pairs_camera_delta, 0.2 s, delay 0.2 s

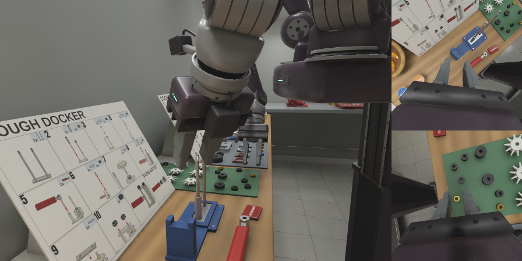R 180 99 851, -13 94 -33, -96 -3 29, 30. L -3 37 394, -21 74 64, 91 -9 41, 32. Base. Camera 326, -2 -98 -19

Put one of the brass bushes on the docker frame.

R: position x=+2 y=+2 z=+0 rotation rx=+0.3 ry=-0.1 rz=+0.3 | L: position x=+0 y=+1 z=-1 | base forward=+0 left=+0 turn_left=+0.0
